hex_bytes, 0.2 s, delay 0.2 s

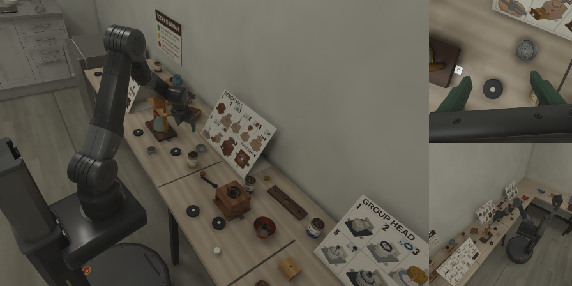R -90 820 1111, 15 96 26, 86 1 -51, 86. Base. Camera 982, 4 64 77, 100 -7 0

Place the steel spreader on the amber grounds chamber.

80890D9777EA82F83B38E800800800
